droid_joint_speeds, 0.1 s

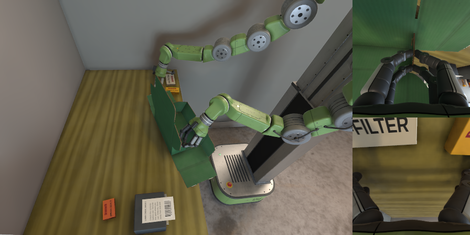R joints 23 38 7 37 164 79 44, 658 -413 786, 30 0 -96, 2 100 0, 126, tips 18 -101 127, 18 102 129, -18 102 128, -18 -101 129. L joints -24 -15 37 81 0 -88 -18, 551 103 852, 58 21 -78, -35 94 -2, 0, tips 19 11 145, 18 -2 147, -18 -1 144, -18 7 144. Torso joints 737. Base. Camera 679 528 1546, -13 -64 -76, -99 12 7

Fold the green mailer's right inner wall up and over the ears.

[0.01, -0.07, 0.05, 0.06, -0.02, 0.06, -0.02, 0.00, 0.000, 0.000, 0.000, 0.000, 0.000, 0.000, 0.000, 0.000, 0.000, 0.000, 0.000, 0.000, 0.00, 0.00, 0.00, 0.00, 0.00, 0.00, 0.00, 1.00, 0.000, 0.000, 0.000, 0.000, 0.000, 0.000, 0.000, 0.000, 0.000, 0.000, 0.000, 0.000, 0.000, 0.000, 0.000, 0.00]
